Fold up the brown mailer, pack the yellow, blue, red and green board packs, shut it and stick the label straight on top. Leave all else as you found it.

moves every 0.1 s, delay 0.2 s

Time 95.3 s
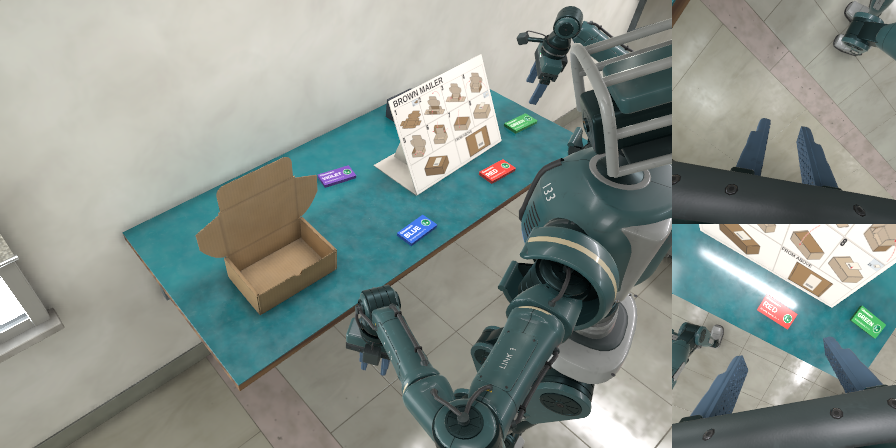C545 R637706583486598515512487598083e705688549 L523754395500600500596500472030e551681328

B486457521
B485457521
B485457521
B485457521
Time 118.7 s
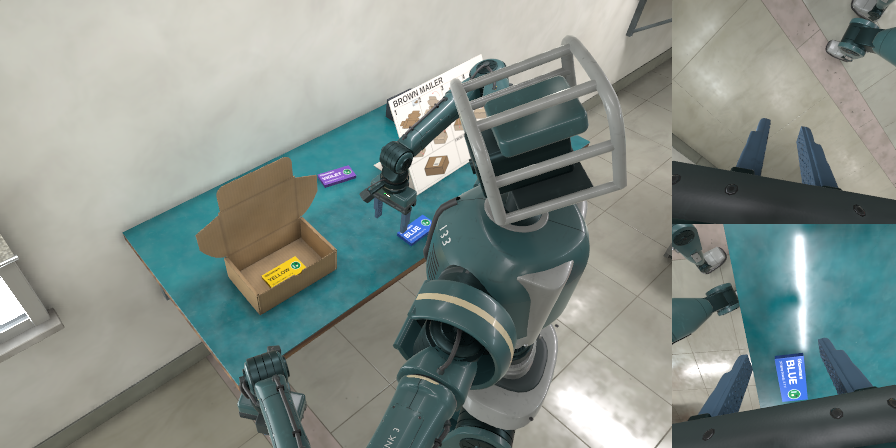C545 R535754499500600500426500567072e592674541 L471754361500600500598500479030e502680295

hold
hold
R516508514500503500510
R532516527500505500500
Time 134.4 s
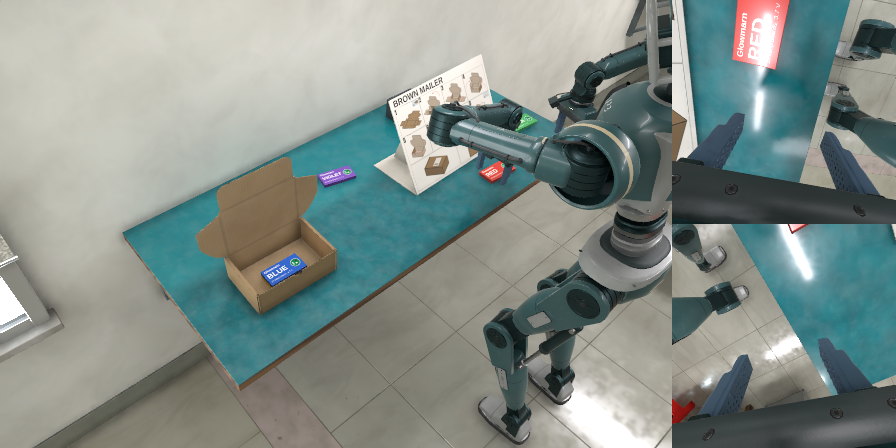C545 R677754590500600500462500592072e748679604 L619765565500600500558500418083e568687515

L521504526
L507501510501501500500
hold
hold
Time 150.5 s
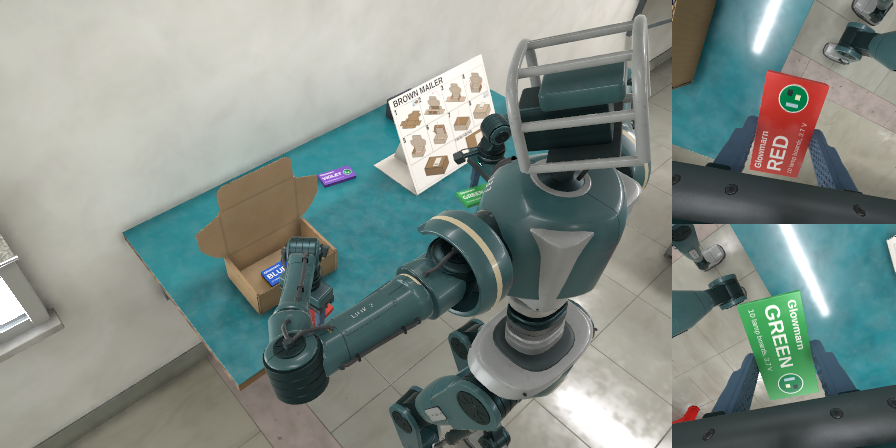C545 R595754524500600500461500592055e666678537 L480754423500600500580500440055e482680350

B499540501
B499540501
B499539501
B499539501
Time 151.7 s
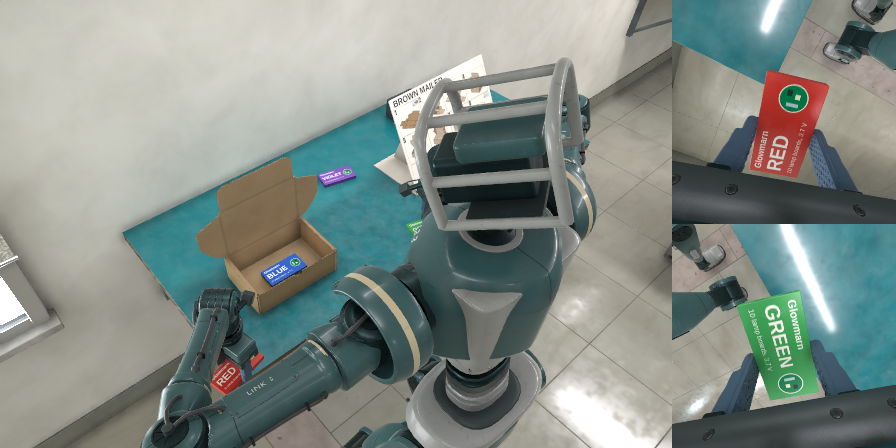C545 R559754494500600500460500592055e630678508 L445754392500600500581500441055e447680320

B499526501
B499524501
R500500500 B500522500
B500520500
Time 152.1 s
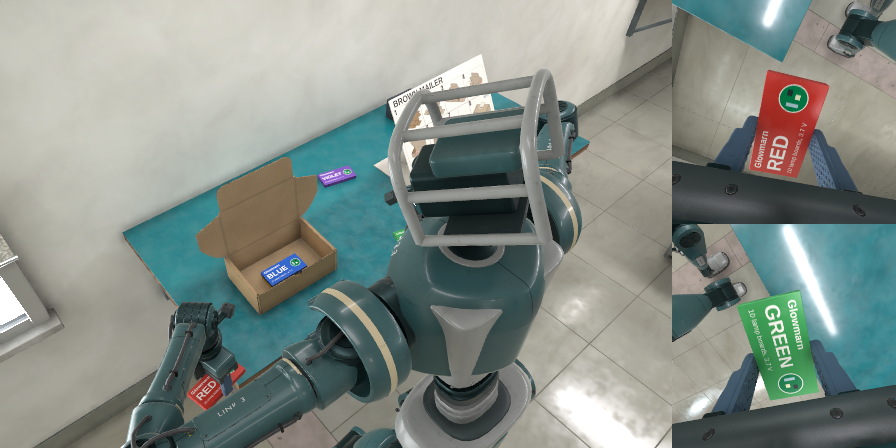C545 R550754487500600500460500592055e621678501 L436754385500600500581500441055e438680312

B500518500
B499516500
B499514500
B500512500
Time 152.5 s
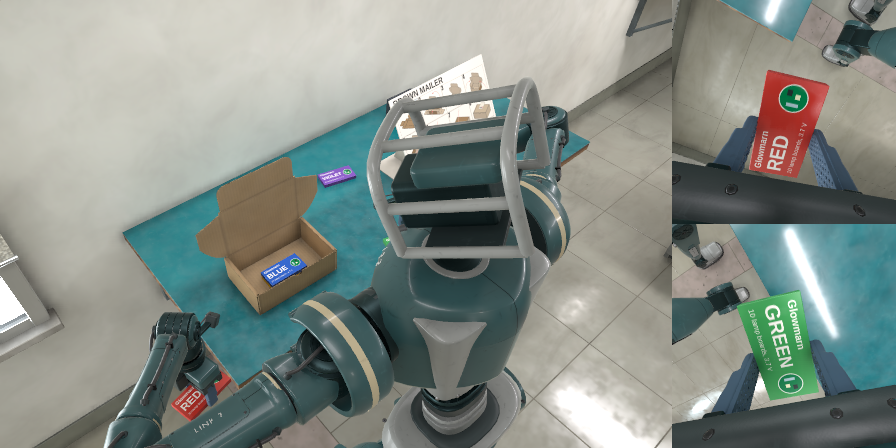C545 R545754483500600500460500592055e616678497 L431754381500600500581500441055e434680309

B500510501
B500508501
B500505500
B500503500
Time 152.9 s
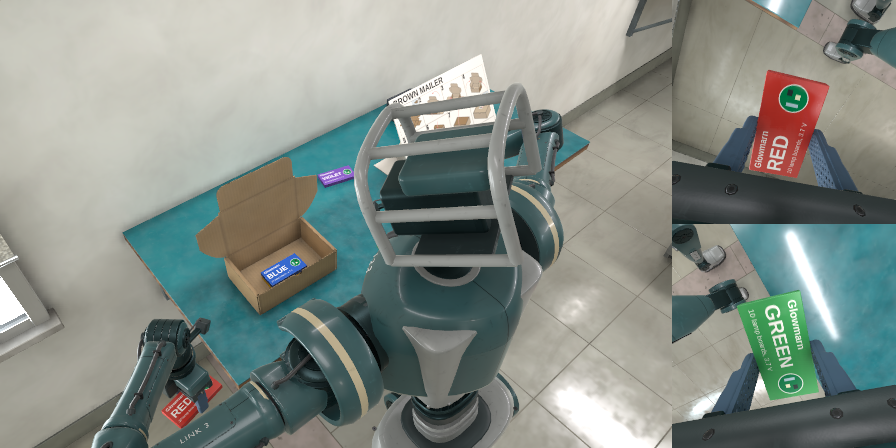C545 R541754480500600500460500591055e612678494 L427754377500600500581500441055e430680305

hold
hold
hold
L500500523500504500500
L499500545500508500500
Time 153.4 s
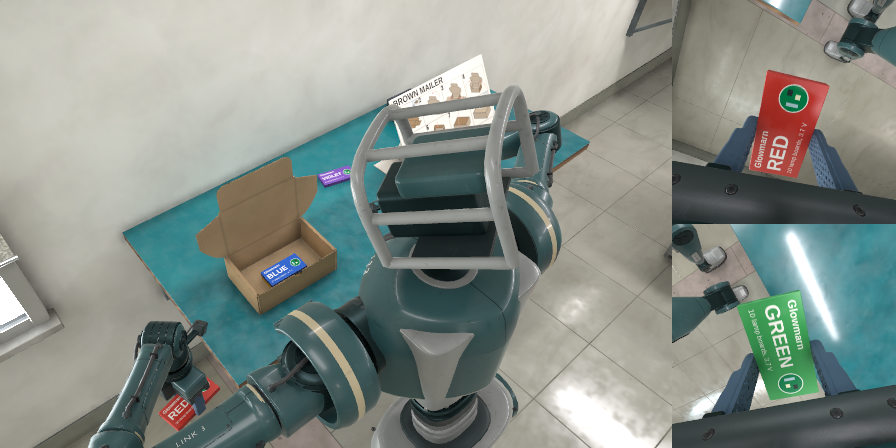C545 R540754479500600500459500591055e611678493 L426754377500600500581500441055e429680304

L499500557500510500500
L500500557500509500500
L500500556500509500500
L500500557501510500500e486497559
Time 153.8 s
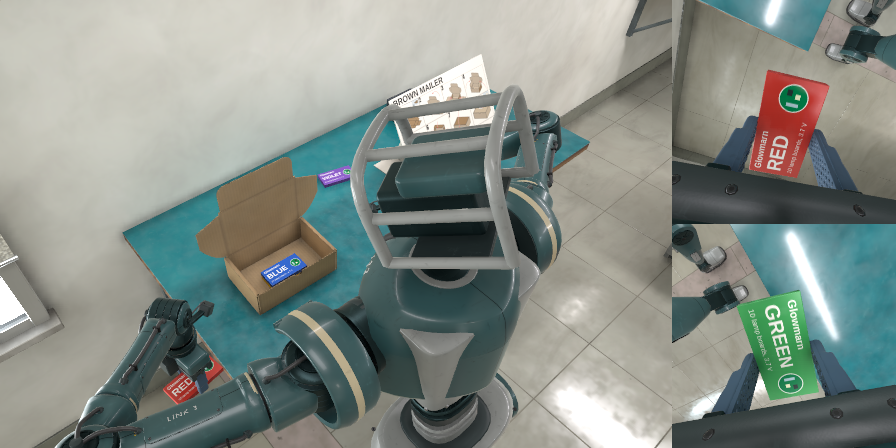C545 R540754479500600500460500591055e611678493 L426754394500600500574500433055e418679326

L499500557501510501500e492496557
L499499556501509501500
L501499556
L503500555500502500500
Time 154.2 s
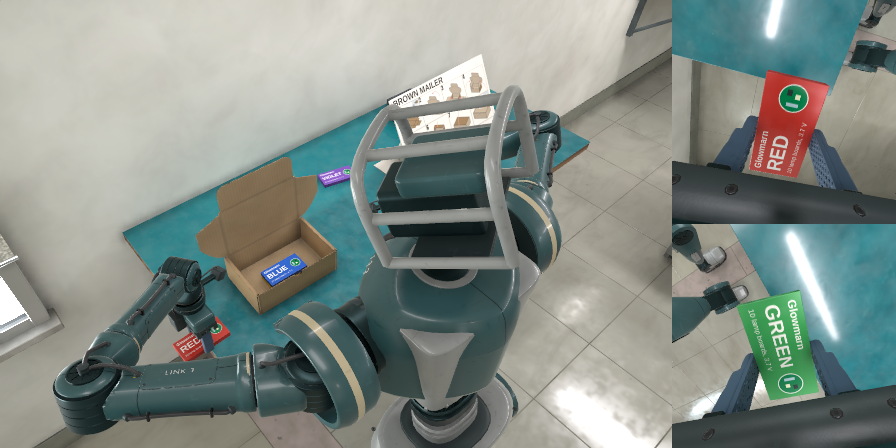C545 R540754479500600500460500591055e611678493 L426754418500600500564500423055e414679350

L511500554
L520500551e512500550
L531500545
L538499540
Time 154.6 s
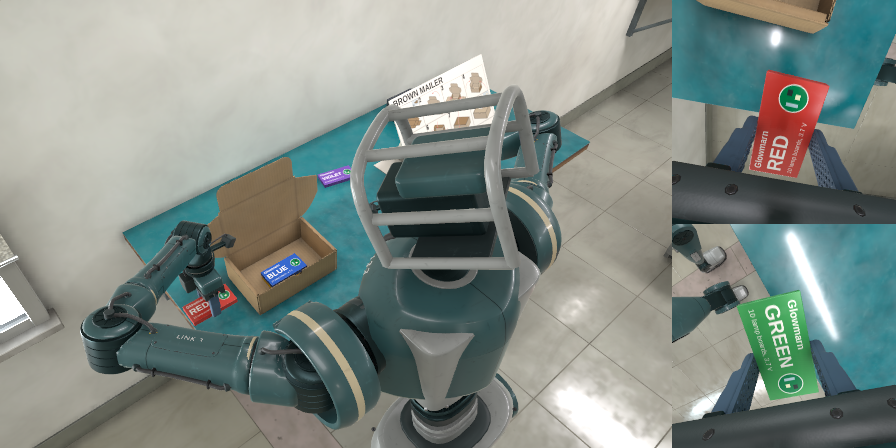C545 R540754479500600500460500591055e611678493 L430754441500600499562499421055e417680373

L542500536
L540499533
L526500520
L510500507501500500500
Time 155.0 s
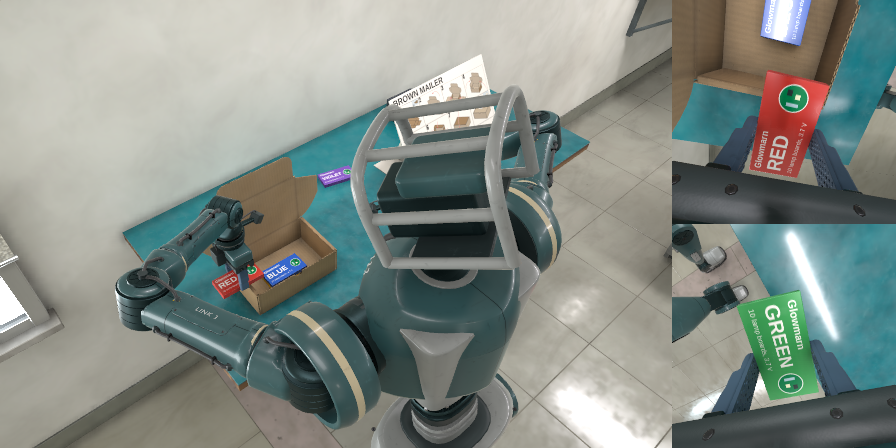C545 R540754479500600500460500591055e611678493 L445754457500600499562499421055e425682390

hold
hold
L513504518e513501519
L527508536e528505537
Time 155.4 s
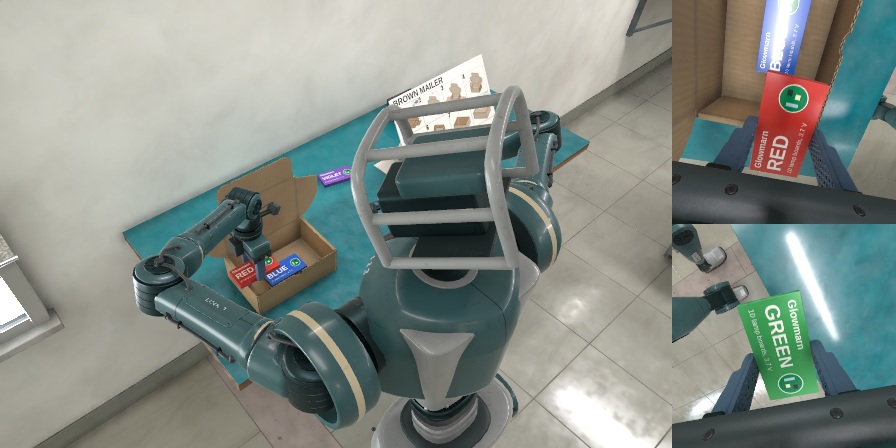C545 R540754479500600500459500591055e611678493 L450754461500600500562500421055e426682392

L534513544e537511542
L531520539e538516537
L522535527
L512545514
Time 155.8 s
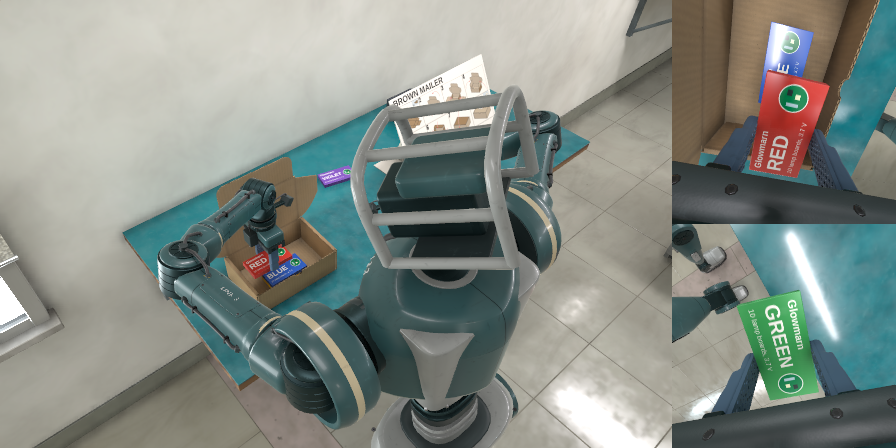C545 R540754479500600500460500591055e611678493 L459757472500600499562499421055e436684404

L504539505
R496500500 L501525501501500501517
R479500504500497500500 L500511500
R459500509500494500500 L500500500
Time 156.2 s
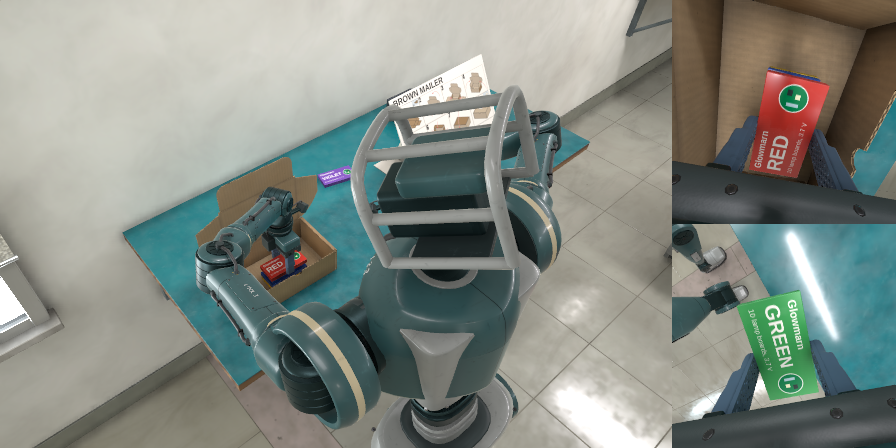C545 R540754479500600500460500591055e611679493 L465774480500600500562499421055e447696411

R448500512500492500500 L499478500
R446500511500492500500 L498458498e487474496
R448500511500492501500 L495451489e479468490
R448500511500493501500 L491458477e473472482
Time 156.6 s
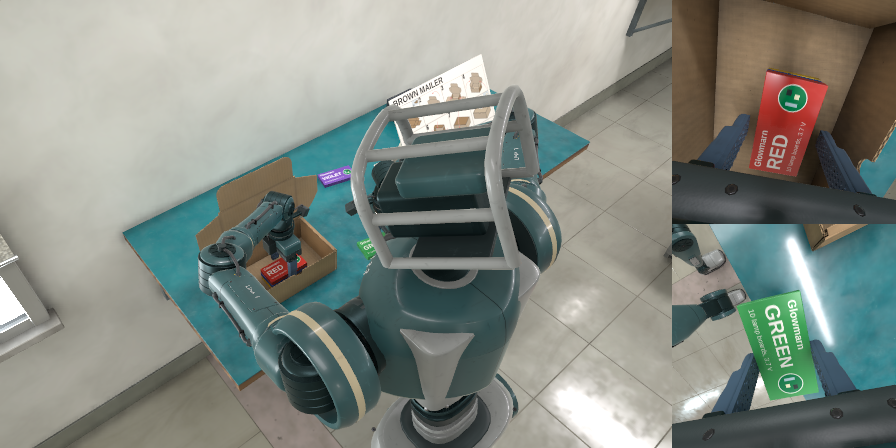C545 R523754483500600500452501588055e591679498 L465769480500600500562500421072e445691410

R447500511500493500500 L486474463e467480471
R447499511501493500500 L482487454
R447500511501494501500 L480497448
R451500510500495501500 L481500448499500499500
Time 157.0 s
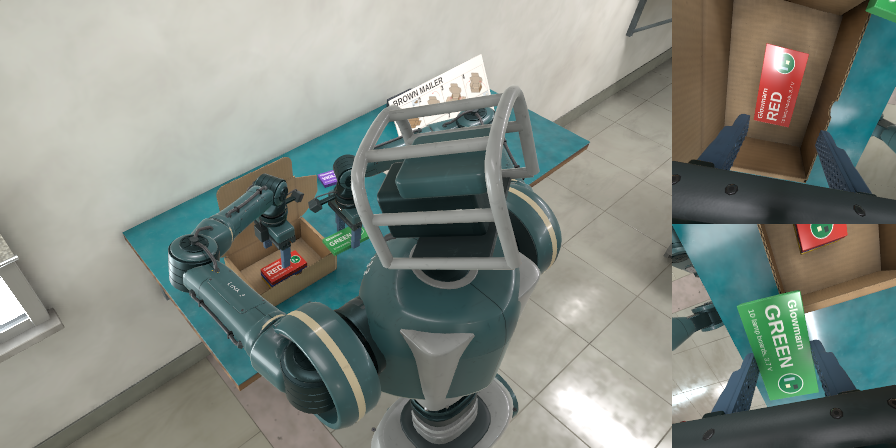C545 R504754487500600499444501583055e575679499 L462755471499600501562501421072e435683403

R469500507 L481501448
R489500503 L481501448e477493454
Re498496500 L481500447499499500500
L481499448499498500500
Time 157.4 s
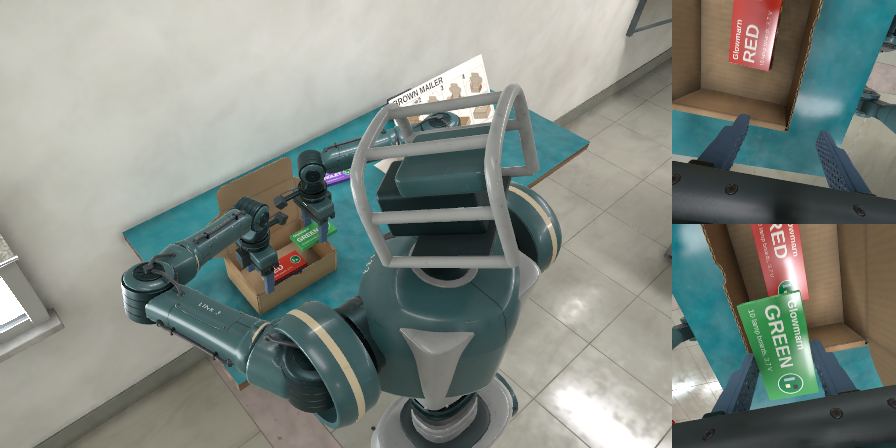C545 R485754491500600499438501578055e558682495 L453754447500600501562500421072e420679380

L480500448499496500500
L480501447499494500500
L482501448499493500500
L482500449500493500500
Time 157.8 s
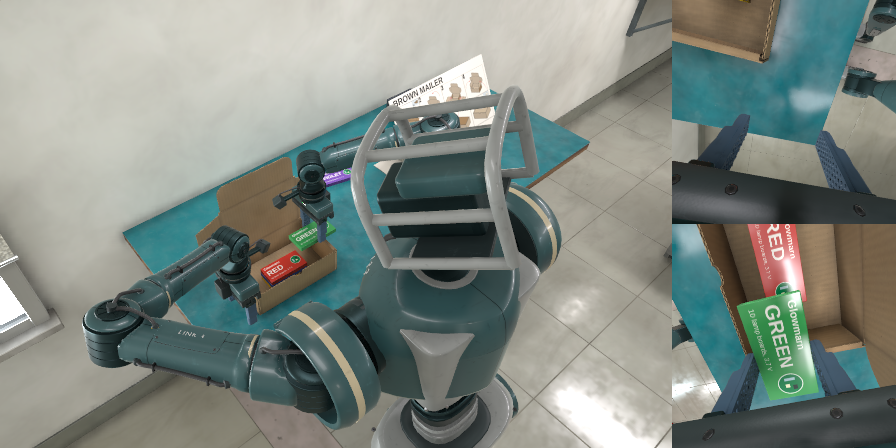C545 R485754491500600500438500579055e558680495 L445754426500600500565501424072e414678357

L481500448500493499500
L481500448499493499500
L481500448499493500500
L481500449499493500500
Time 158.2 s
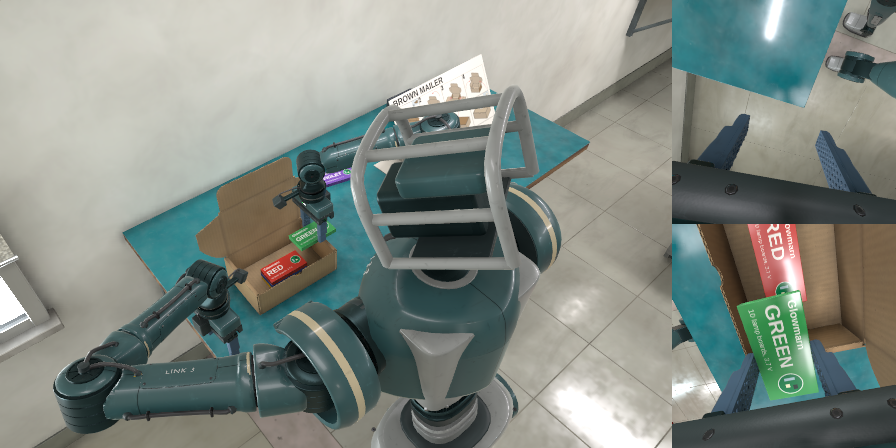C545 R485754491500600500438500579055e558680495 L437754404500600501572500431072e416679332

L481500449500493500500
L483500453500493500500
L489500470
L496500489
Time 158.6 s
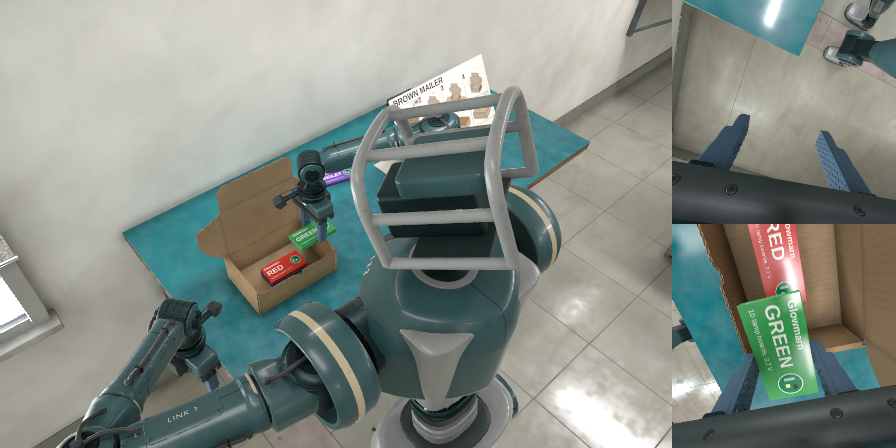C545 R485754491500600500438500579055e558680495 L429754383500600501579500439072e426680307

L500500499499500500500
hold
R497500498
R483503491
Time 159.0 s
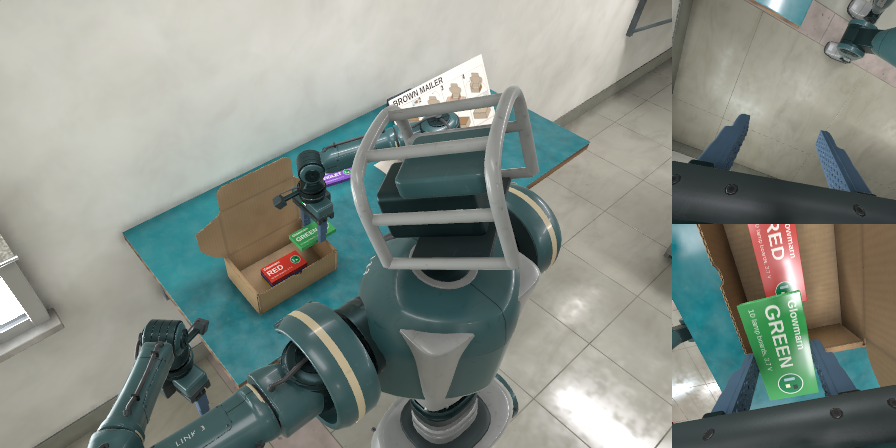C545 R485754491500600500438500579055e558680495 L427754377500600500581500441072e428680305

R467508483
R459512479
R461516479
R473527484
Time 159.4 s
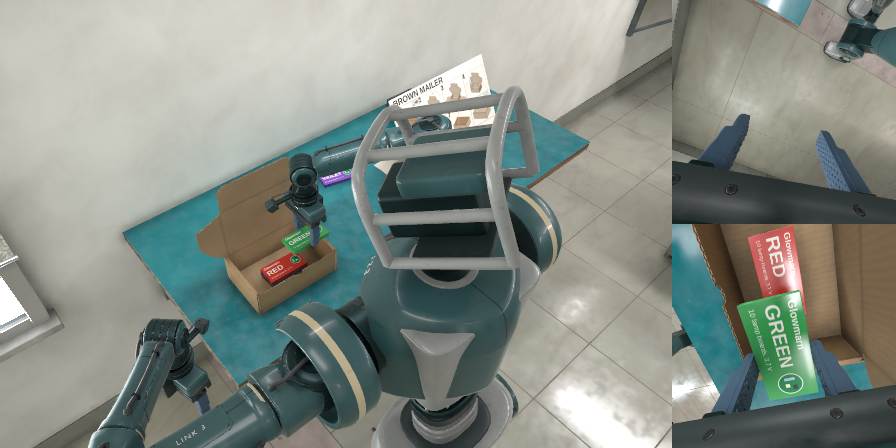C545 R476756486500600499438501579055e546684491 L427754377500600500581500441072e428680305

R485537490 L500500501
R494534497e489517490
R498522499501500501517 L500499503500500500478
R500510500 L498491519501501499500
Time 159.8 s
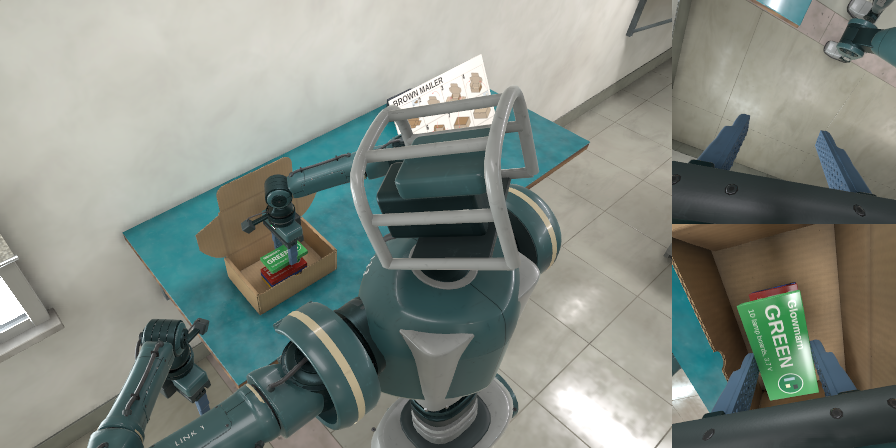C545 R466766481500600499438501579055e538690485 L427754378500600500581500441072e428680305

R501500500500500500490 L497481537502503498500
R500479502500500500484 L496476548502504497500
R503460504 L497476549503504497500
R510452507 L497476548503504497500
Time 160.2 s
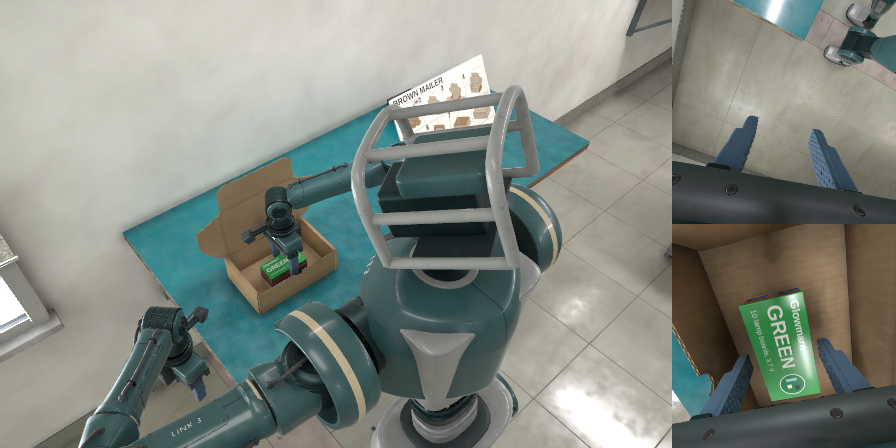C545 R466771481500600500438500579068e537691484 L426749388502600502579499438050e422679316

R518454513e521472516 L497475548503504497500e486486541
R524458518498500501500 L496475548503504497500e489484542
R528461520497500502500 L496475548503504497500e492486540
R529463520496500503500 L497477548503504497500e495488542
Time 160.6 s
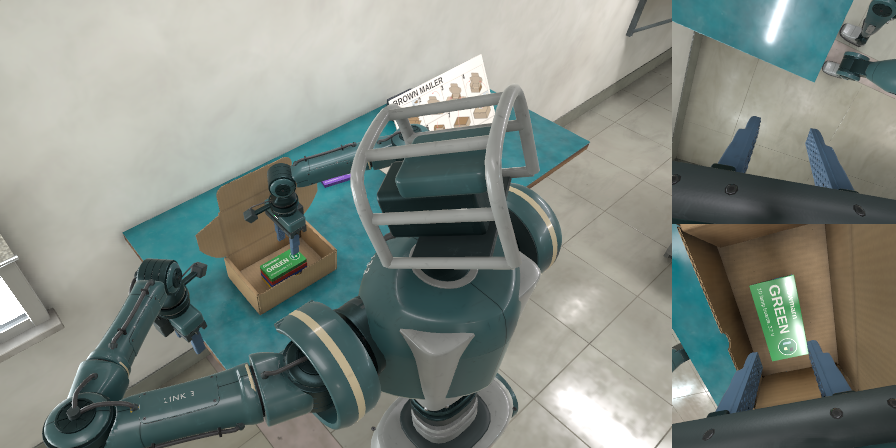C545 R471752484499600500438499579050e546679491 L425738408507600505575498434050e416674333

R528463520496500503500 L497476548503504498500
R528462521495500504500 L496476548503504497500
R528463522495500504500 L496477549503504497500
R524466527495501504500e532489505 L495482549503504497500
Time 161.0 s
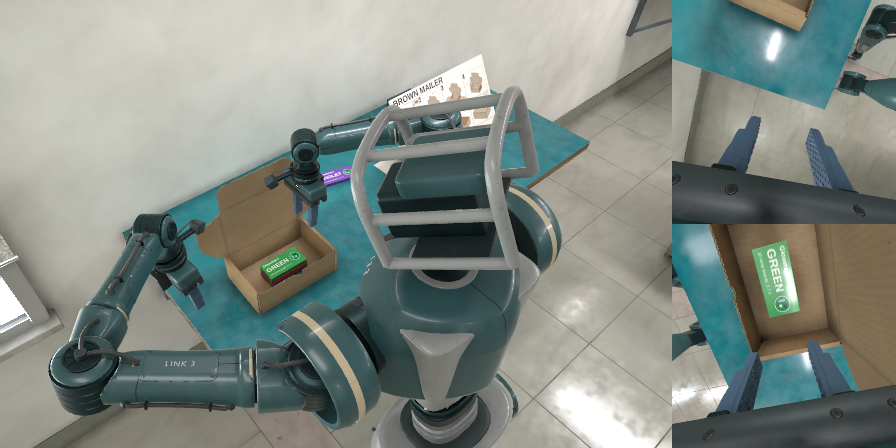C545 R483736493494600495438500579050e563674497 L424728428512599508571498429050e414669351

R517469533496501504500e523489502 L494485551503504497500
R504476540496500505500 L492489552503504497500
R492485544495500504500 L491493552503504498500
R483492546495500504500 L490495553503504498500
